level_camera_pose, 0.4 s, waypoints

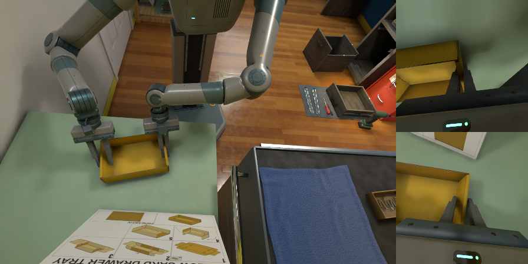R -292 770 283, 12 87 -47, -97 1 -23, 32. L -64 782 334, 10 88 -47, 98 0 22, 9. Base. Camera 1583, 8 87 49, 100 -9 0
R427692321512587453403501477032 L484696334510588453598500522009 B500500500

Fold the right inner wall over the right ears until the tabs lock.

R426692321511587452403500477000 L484696334510588453598500522000
